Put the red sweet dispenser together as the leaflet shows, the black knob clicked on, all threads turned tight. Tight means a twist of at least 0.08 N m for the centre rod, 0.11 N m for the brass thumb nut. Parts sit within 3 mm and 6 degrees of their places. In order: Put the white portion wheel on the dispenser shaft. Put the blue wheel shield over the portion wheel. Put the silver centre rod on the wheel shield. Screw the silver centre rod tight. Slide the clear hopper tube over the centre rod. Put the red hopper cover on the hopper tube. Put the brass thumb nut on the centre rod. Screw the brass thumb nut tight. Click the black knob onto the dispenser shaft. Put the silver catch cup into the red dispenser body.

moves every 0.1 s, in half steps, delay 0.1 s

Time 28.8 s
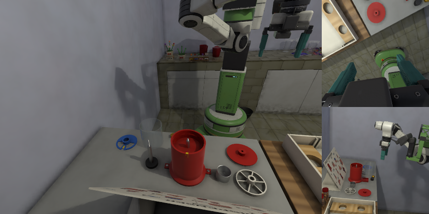C531 R600535385500600500412500548094e529495423

hold
B500496500
B500485500
B500472500
B500461500
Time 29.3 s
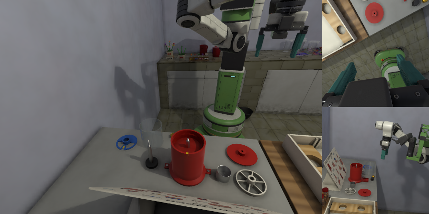C531 R594535388500600500412500548094e523495426

B500454500
B500451500
B500452500
B500458500
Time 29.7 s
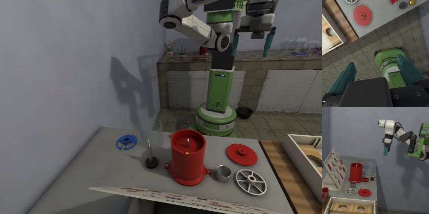C531 R576535399500600500412500548094e505495436

B500468500
B500481500
hold
hold
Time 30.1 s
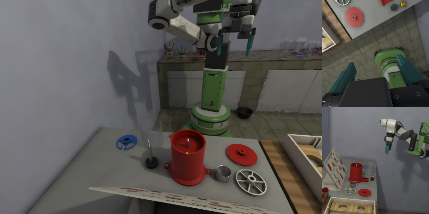C531 R568535403500600500412500548094e497495441

hold
hold
hold
hold
R500500486500500500460 B500500500
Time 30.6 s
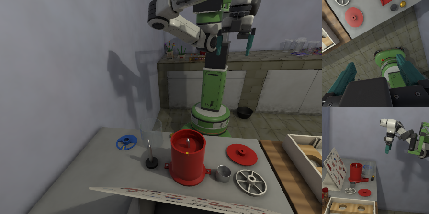C531 R568535403500600500412500548094e497495441

R500504465500498500460
R500522439500496500460
R504544419500494500500
R503564407500492500461
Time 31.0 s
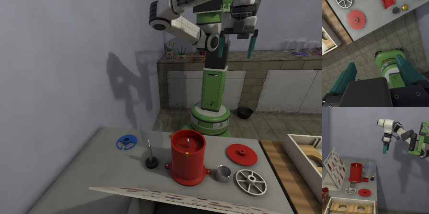C531 R568539393500600500411500546082e500498434

R502576405499488501500
R501586408499486501500
R503588410499486499500
R503592412499484499500
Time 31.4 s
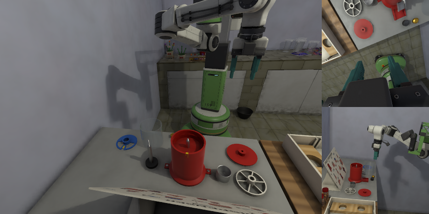C531 R569555373500600501408500538048e506510423

R501594417499484501500
R502596421499484501500
R501598422497484500500
R501602425497484500500
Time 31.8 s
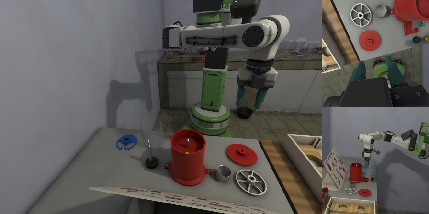C531 R569576356500600501404500527048e514522414

R502604426497484500500
R502604429500486500500
R501604434500488500500
R502600441497490500500
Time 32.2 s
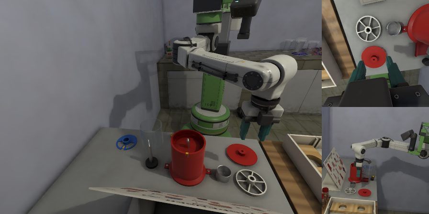C531 R569598340500600502401500516048e525535406

R502592449497492500500
R501568466
R501544480497498500500
R500520492
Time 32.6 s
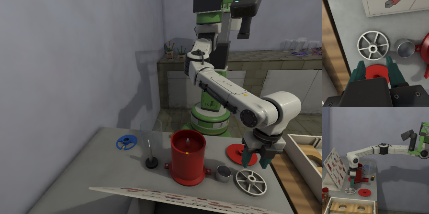C531 R570615331500600501401500512048e534544403

hold
hold
R500500500
hold
R502506496
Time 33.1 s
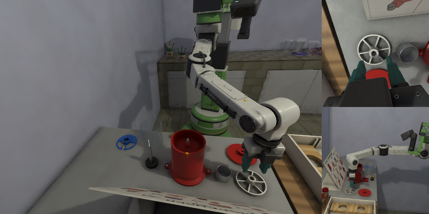C531 R570617330500600500401500511048e534545403

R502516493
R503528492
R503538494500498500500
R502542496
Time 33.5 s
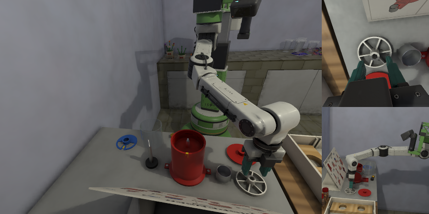C531 R570622328500600500401500511048e538548402

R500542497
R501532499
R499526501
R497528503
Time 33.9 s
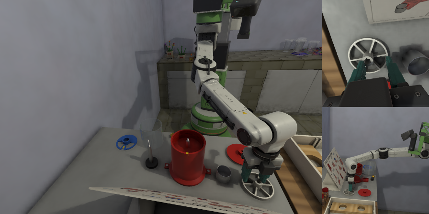C531 R571627328502600499401502511048e540550402

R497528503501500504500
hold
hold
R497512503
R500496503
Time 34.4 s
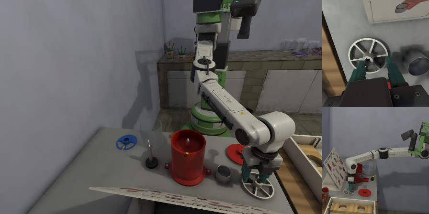C531 R571627328502600499401503511048e539551403

R504472499
R513450493
R519460488
R520486489
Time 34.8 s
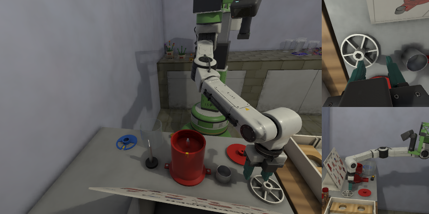C531 R572620327500600500401500511048e541547401

R513498493
hold
hold
hold
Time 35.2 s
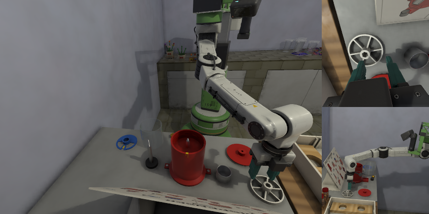C531 R574620325500600500401500511048e544546400

R507500493
R516502488
R525512482
R526524481
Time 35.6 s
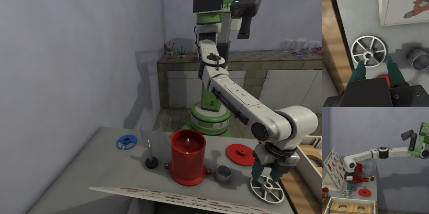C531 R577621323500600500401500511048e550547399

R520536486
R509542495
R501534499
R503522500
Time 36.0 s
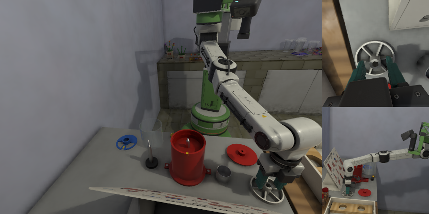C531 R580629321500600500401500511048e560552399

R500510500
hold
R500500500
hold
R500500500500500500460
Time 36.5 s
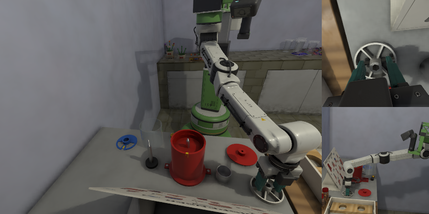C531 R580630321500600500401500511048e561553399

R500498500500500500460
R501498501500500500460
hold
R500500500500500500460
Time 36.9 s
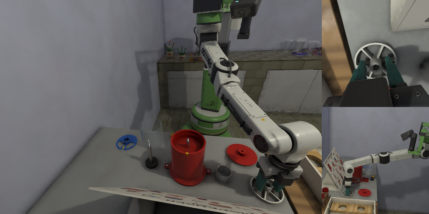C531 R580630321500600500401500511035e560553399

hold
hold
hold
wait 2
R497482503
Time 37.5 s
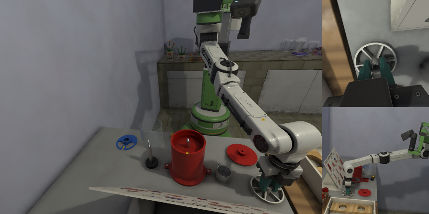C531 R580630321500600500401500511023e561553399

R491460505
R476432509500502500500
R463412513
R448398518500504500500
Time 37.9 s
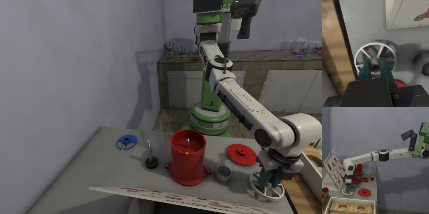C531 R577620322500600500401500511023e548545399

R441394522
R433394525501504499500
R427398527503504500500
R421406530503504500500
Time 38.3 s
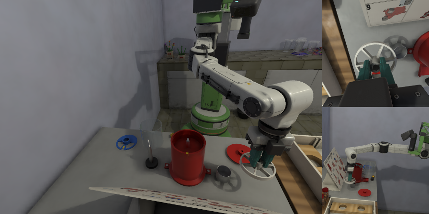C531 R564598327500600499401500514023e530533404

R415412533501504499500
R405424537500506500500
R398438538
R393460541501504499500
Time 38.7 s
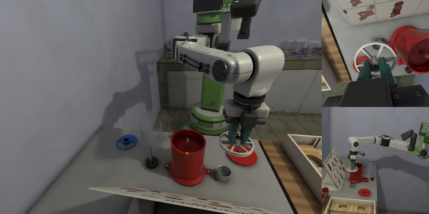C531 R545580334499600500402499517023e514523413

R390484543501504499500
R397512539
R413532533501502501500
R441540522
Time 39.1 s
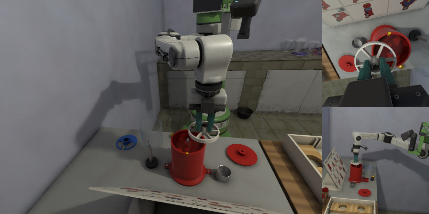C531 R522579343500600500402500519023e501524423

R468532513
R489518505
hold
hold
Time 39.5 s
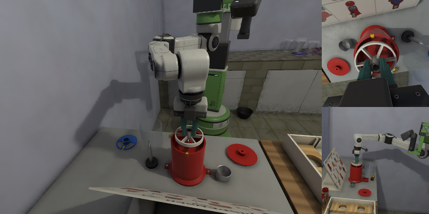C531 R516585345499600501402499520023e499526425

hold
R501500501
R500506503
R498510504
R500510503499502499500
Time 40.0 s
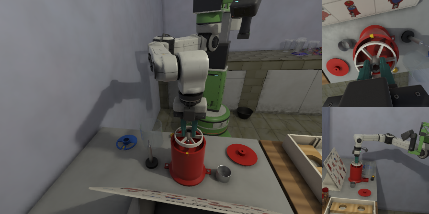C531 R516586345499600501402499520023e499527426

R501510501
R500510500500500500500
R500510500
R500510500
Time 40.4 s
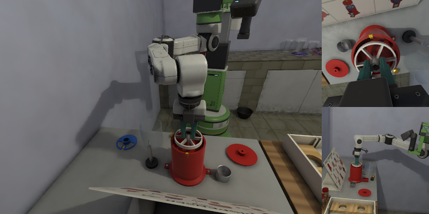C531 R516589346500600500402500520023e499528426

R500510500
R500510500
R501510501
R501510501
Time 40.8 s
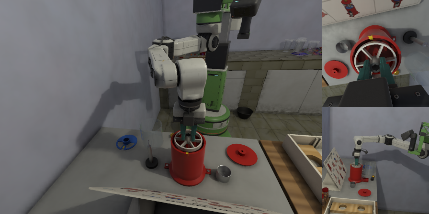C531 R516591346500600500402500520023e498530426

R500510500
R500510500
R500510500
R500512500
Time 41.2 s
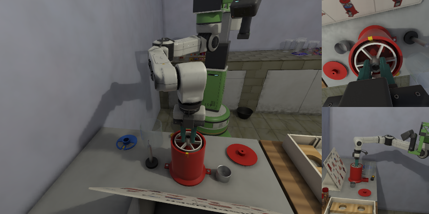C531 R515593346500600500402500520023e498531426

R500510500
R501510501
R501510501
R500510500
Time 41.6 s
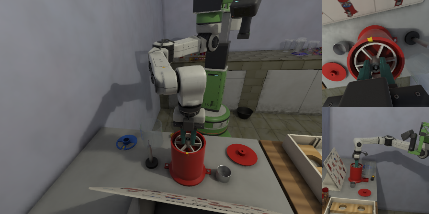C531 R516596346500600500402500520023e498532426

R500508500
R500508500
R500506500
hold
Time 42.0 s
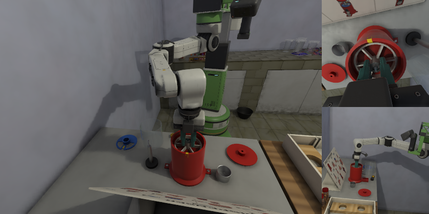C531 R515598346500600500402500520023e498533426

hold
R500502500500500500515
hold
hold
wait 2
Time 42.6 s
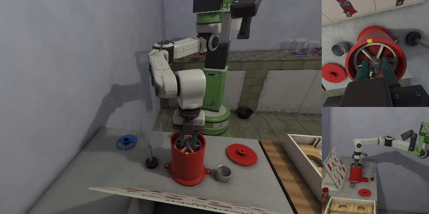C531 R515598345500600500402500520038e498534426

hold
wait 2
R501484501
R500466503
R496444504500504500500
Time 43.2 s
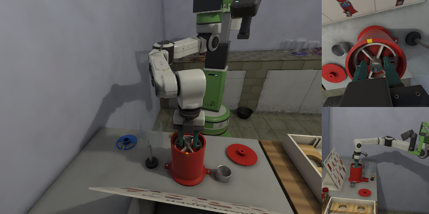C531 R516596346500600500402500520038e498532426

R486432508500512500526
R460432524500524500500
R431442543500538500500
R411460557501554499500
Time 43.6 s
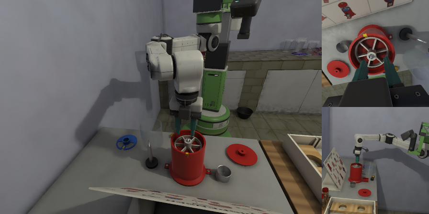C531 R509583349500600500406500533046e494524432

R403480561501566499500
R399500562500574500500
R402514562500580500500
R405524559500582500500
